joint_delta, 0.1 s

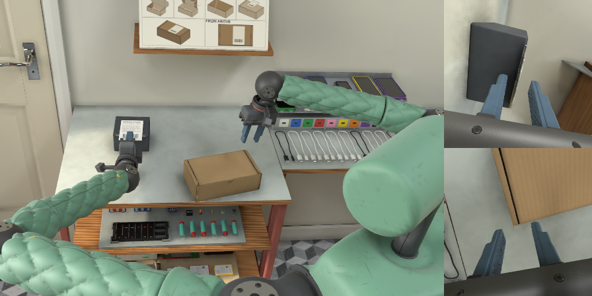R joints 83 39 -81 99 84 -86 61, 826 -111 132, 9 14 -99, 1 99 14, 36. L joints 78 49 -101 94 -36 -34 31, 993 248 76, 95 -29 -5, 5 -2 100, 30. Torso joints 624. Base. Camera -292 509 1062, 72 -34 -61, -36 -93 8

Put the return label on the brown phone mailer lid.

L503500496501496497504470 B500500500
